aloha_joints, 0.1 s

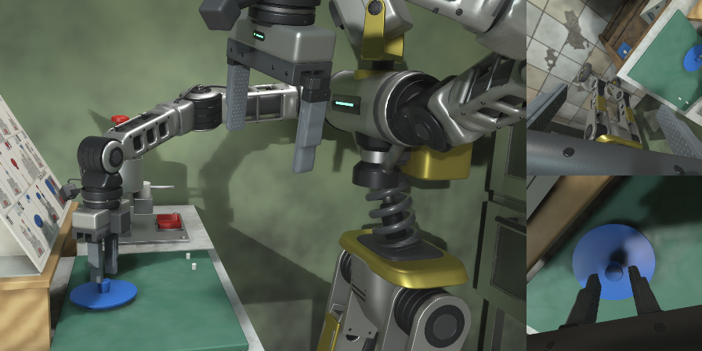R joints 85 2 -104 50 95 -76 80, 549 -21 63, 0 0 -100, -54 -84 0, 35. L joints 146 72 -124 93 -58 104 -136, 380 375 351, 0 -25 -97, 34 -91 24, 110. Torso joints 475. Base. Camera 544 894 416, -29 -94 -19, -96 29 4
[2.556, 1.252, -2.170, 1.630, -1.018, 1.811, -2.382, 1.00, 1.488, 0.039, -1.814, 0.875, 1.666, -1.332, 1.402, 0.32, 0.475, 0.000, 0.000, 0.000]

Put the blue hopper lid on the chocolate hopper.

[2.556, 1.254, -2.171, 1.633, -1.019, 1.810, -2.382, 1.00, 1.467, 0.021, -1.855, 0.841, 1.686, -1.294, 1.386, 0.32, 0.476, 0.000, 0.000, 0.000]
